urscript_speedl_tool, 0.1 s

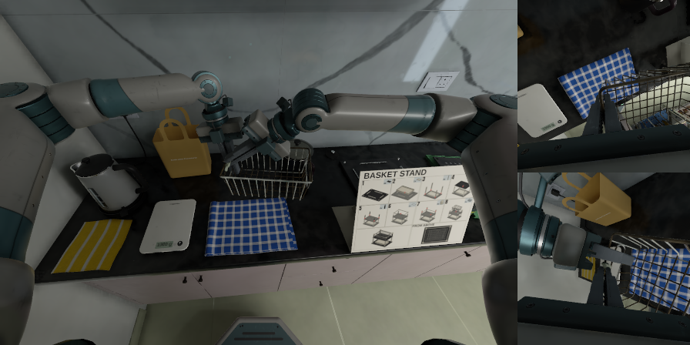R -82 367 404, -74 66 14, 66 75 -4, 3. L -80 439 435, 20 96 -17, 97 -23 -13, 5. Base. Head 0 46. Camera 1531, 0 72 69, 100 0 0

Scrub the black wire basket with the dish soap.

speedl(in_tool([-0.126, -0.015, -0.005, 0.02, -0.12, 0.11]), a=5) # right
rq_move(255) # right
speedl(in_tool([0.000, 0.000, 0.000, 0.00, 0.00, 0.00]), a=5) # left
rq_move(255) # left
set_base([0.000, 0.000, 0.00])
set_head([0.00, 0.00])
